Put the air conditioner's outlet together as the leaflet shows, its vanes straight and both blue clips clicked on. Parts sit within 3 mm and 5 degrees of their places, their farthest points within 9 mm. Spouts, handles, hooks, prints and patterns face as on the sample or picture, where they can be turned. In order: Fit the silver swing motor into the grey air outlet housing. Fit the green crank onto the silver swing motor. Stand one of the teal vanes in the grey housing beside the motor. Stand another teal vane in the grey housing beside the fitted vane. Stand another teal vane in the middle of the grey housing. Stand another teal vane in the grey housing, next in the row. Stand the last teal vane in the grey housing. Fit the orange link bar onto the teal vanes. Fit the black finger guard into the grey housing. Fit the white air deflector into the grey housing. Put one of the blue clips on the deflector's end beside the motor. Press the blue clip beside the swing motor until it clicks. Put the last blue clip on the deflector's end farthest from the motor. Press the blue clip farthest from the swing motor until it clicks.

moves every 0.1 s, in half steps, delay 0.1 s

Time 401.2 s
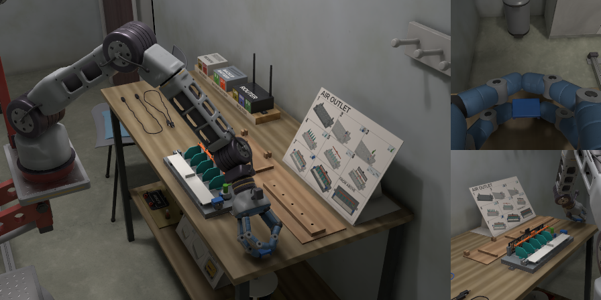C531 R521732518530565430408500460000t518492641i518502638m482520646r482480646e438627590

Rt500498501i500503502m500481492r500519493
Rt500491503i500512505m500491497r500509497
Rt500488504i500516506m500497499r500503499
Rt500493503i500510504m500492498r500507498
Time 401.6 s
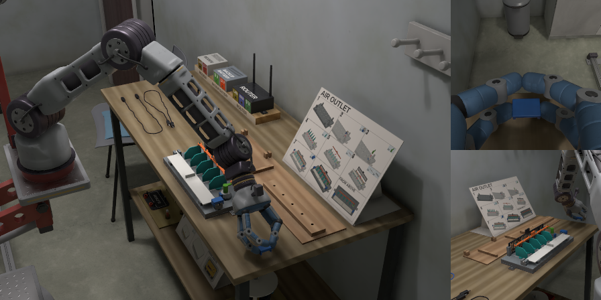C531 R521730518530565430408500460000t518489642i518505640m482520646r482480646e438626590

Rt500505498i500493497m500481493r500519493
Rt500517492i500477488m500469485r500531485
Rt500522489i500471483m500462479r500538479
Rt500514493i500481489m500464481r500536481
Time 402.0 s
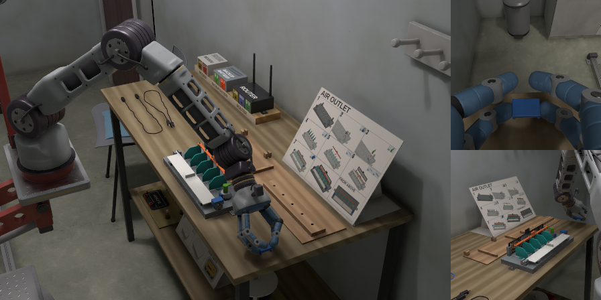C531 R521730518530565430408500460002t518489642i518506641m482520646r482480646e438626590

R498492504t500506497i500492496m500470485r500530486
R495478511t500499500i500501501m500479491r500521492
R485458530t500492503i500510505m500489497r500511497
R472442555t500487505i500517507m500497500r500503500
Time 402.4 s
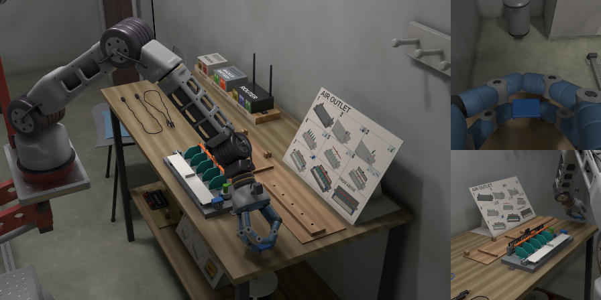C531 R521728519530565430408500460000t518491641i518503639m482520646r482480646e437624591

R460434583t500490504i500515506m500496499
R451442603t500503499i500497499m500483494r500516494
R444454613500500500500t500517493i500477489m500470486r500530486
R441462616t500524489i500468482m500462479r500538479
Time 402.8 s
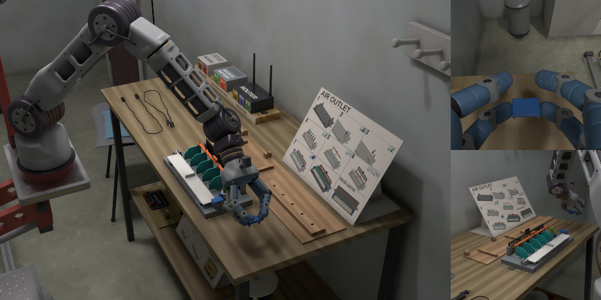C531 R513716534531565430409500460019t518481645i518516645m482521646r482479647e428611600

R439472620t500517492i500476486
R439478620500500500500t500507496i500490494m500468484r500532484
R439486622t500500499i500499500m500477491r500523491
R439488622499500502500t500493502i500508504m500487496r500513496
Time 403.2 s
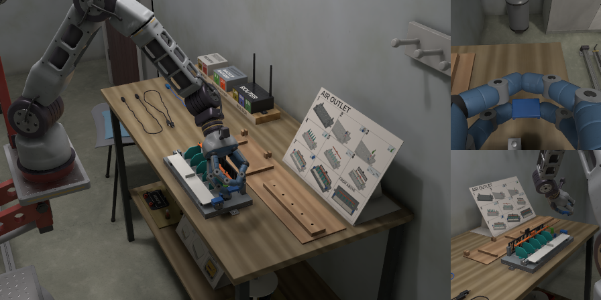C531 R501710558531564430409500459000t518492641i518502639m482519646r482480646e417600613

R440494624t500487504i500517506m500497499r500503499
R440498624
R440504622500500500500t500501500i500501500m500485495r500515495
R440506622t500515494i500481491m500472488r500528488
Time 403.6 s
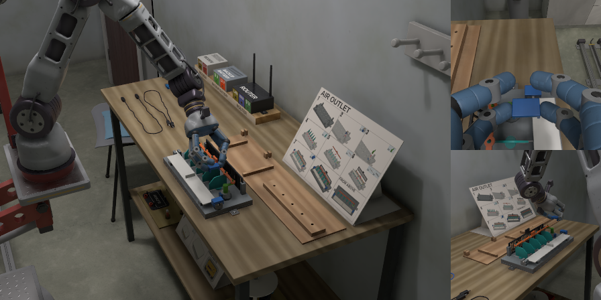C531 R488708582531564430409500459018t518481645i518515644m482521646r482479646e408595625

R440512622t500524489i500468483m500462480r500538480
R440518622i500475485m500462479
R440524622t500508496i500488494m500467483r500533483
R441530621499500502500t500501500i500498500m500476490r500524490
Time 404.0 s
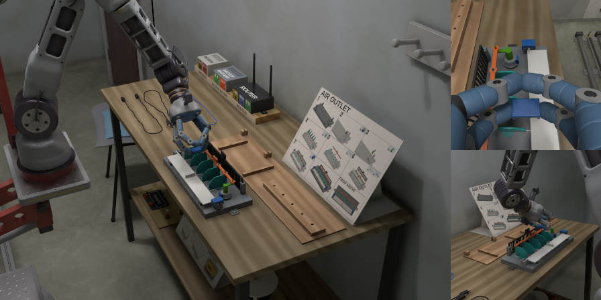C531 R475710607532564430409500459000t518492641i518502638m482519646r482480646e403593636

R444540613t500494502i500507504m500486495r500515495
R452550601t500488504i500516506m500496499r500505499
R464550578t500488504i500516506m500497499r500504499
R477542549t501500500i500501500m500485495r500515495
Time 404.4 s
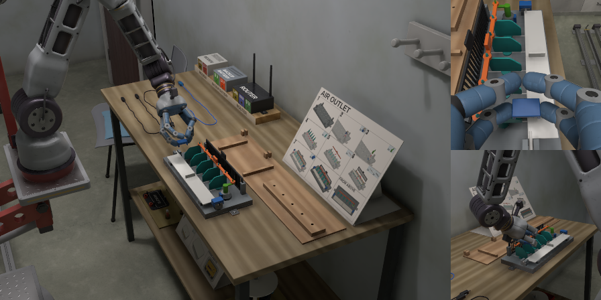C531 R464717629532563429409499459005t518486643i518508642m482520646r482480646e403596650

R490526522t501514495i500482491m500472488r500527488
R497512507t500524489i500469482m500462480r500538480
Rt500518491i500475485m500462479r500538479
Rt500508496i500489494m500467483r500533483
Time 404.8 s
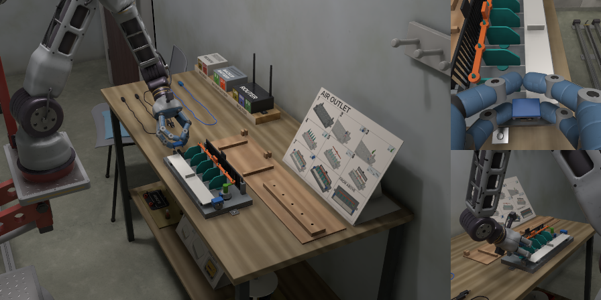C531 R460723636531564429409499459000t519492641i518503639m482520646r482480646e406599656

R500500500t500501500i500499500m500476490r500524490
Rt500494502i500508504m500486495r500514495
Rt500487504i500517507m500496499r500504499
Rm500496499r500503499
R500502500501498498500t500499500i500501500m500486495r500514495
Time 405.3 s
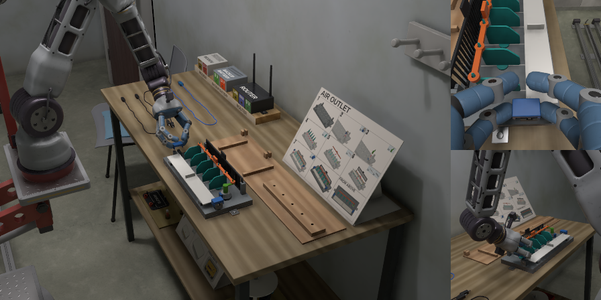C531 R460723636531564430409499459012t519483644i518512643m482521646r482479646e406599656

R499506497t500514494i500482491m500473488r500527488
R497510497t500524489i500469482m500462480r500538480
R496514494503500499500i500475486m500462480r500538480
R497512497t500511495i500485492m500463481r500537481
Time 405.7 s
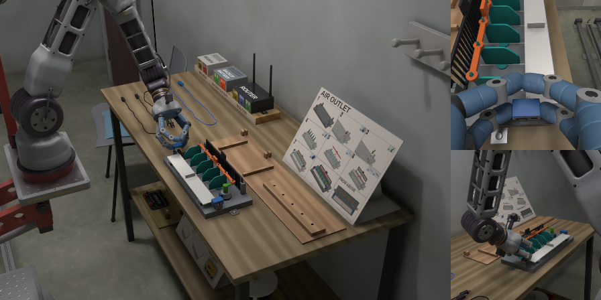C531 R460725635532564430409500458000t519492640i518502638m482520646r482480646e406599656

R499512497t500504498i500494498m500472487r500528487
R500510500t500497501i500503502m500481493r500519493
R500510500t500490503i500512505m500491497r500509497
R500508500t500487504i500517506m500497499r500503499
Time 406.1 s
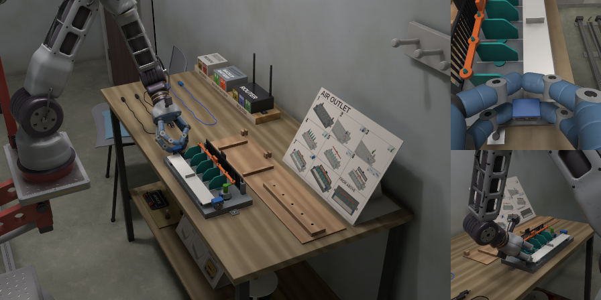C531 R460727635533564431409501458000t519490641i518504640m482520646r482480646e407600657

Rt500494502i500509503m500491497r500509497
R500502500t500508497i500490495m500477491r500522491
Rt500521491i500472485m500464482r500535482
Rt500521490i500472484m500462479r500538480
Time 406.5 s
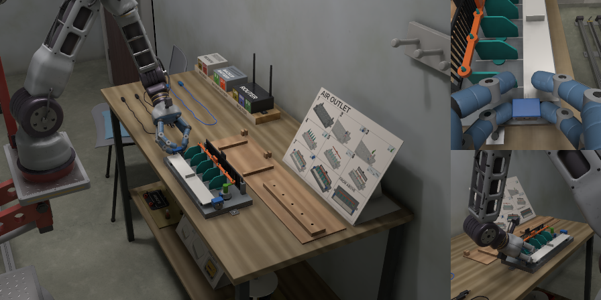C531 R460728635533564431409501458007t519486643i518509641m482520646r482480646e408601657

Rt500513494i500482490r500537480
Rt500506498i500493497m500470486r500530487
Rt500502499i500497499m500474489r500526489
Rt500492502i500510504m500488495r500512496
Rt500482504i500523507m500503500r500497500
Rt500480505i500527508m500507501r500492501
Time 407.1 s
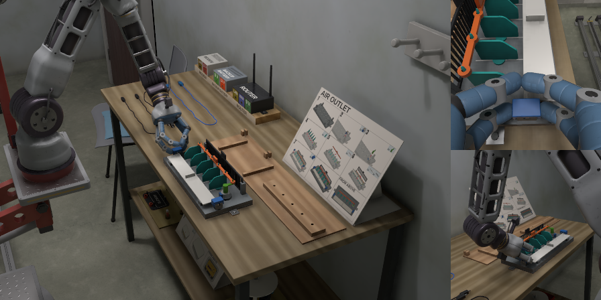C531 R460728635533564431409501458002t519488642i518506640m482521646r482480646e408601657

Rt500486504i500520505m500508501r500492501
Ri500509502m500507501r500493501
Rt500499500m500503500r500497500
Rt500501500r500499500
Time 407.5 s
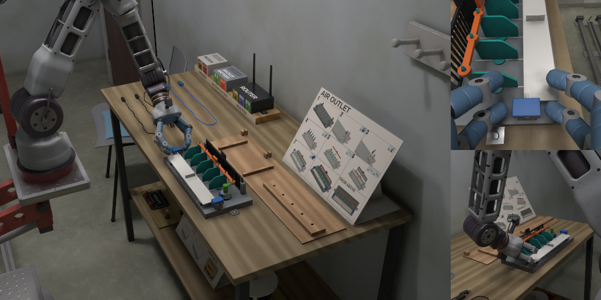C531 R460728635533564431409501458042t519470647i518528647m482528647r482472647e408601657

Rm500499500r500501500
hold
Ri500499500
Rt500501500
hold
R500498500
R500492500
R500484500t500502500i500497500m500498500r500502500
R500468500503502499500t500505500i500494500m500495500r500505500
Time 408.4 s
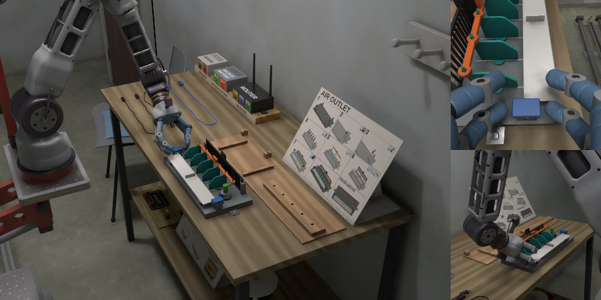C531 R460727635533564431409501458039t519472647i518528647m482528647r482473647e408600657

R500458500509510500500m500495500r500505500
R497460497525528498500t500505500i500494500m500495500r500505500
R499472493541544496500t500505500i500494500m500495500r500505500
R498482490550552495500t500505500i500494500m500495500r500505500
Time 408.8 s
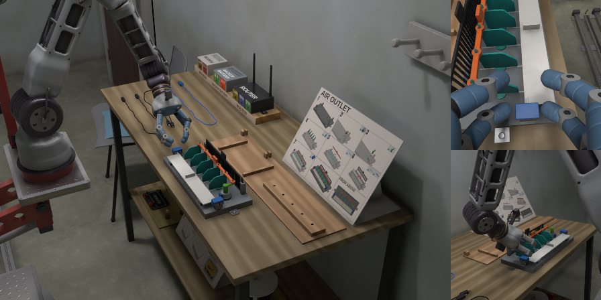C531 R459721635527569433406504466029t519477647i518522647m482523647r482477647e402595651

R497488492550554495500t500505500i500494500m500495500r500505500
R497494492550554495500t500505500i500494500m500495500r500505500
R495500491550552495500t500505500i500494500m500495500r500505500
R495506491550552495500t500505500i500494500m500495500r500505500
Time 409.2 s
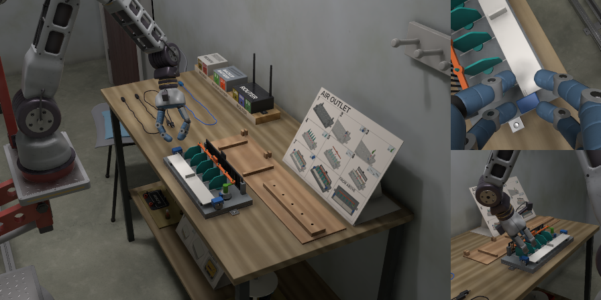C531 R458718634509589455401512505016t519484647i518515647m482517647r482483647e396590639

R495510491550552495500t500505500i500494499m500495500r500505500
R495518491547550496500t500505500i500494499m500495500r500505500
R494522493541544496500t500505500i500494500m500495500r500505500
R495526496529532497500t500505500i500495500m500495500r500505500
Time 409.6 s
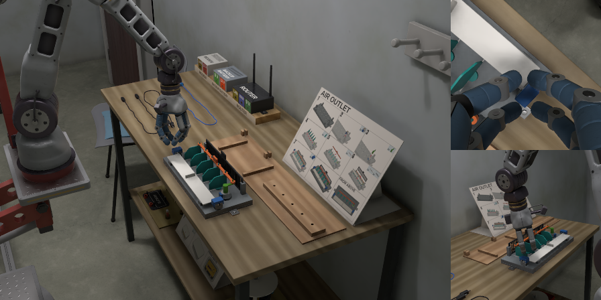C531 R457720633501599486410507543003t519490647i518509647m482512647r482488647e394589630

R497522497516518498500t500505500m500494500r500505500
R500516500507508499500t500501499i500497499m500498499r500502499
Rt500505498i500492497m500494498r500506498
hold
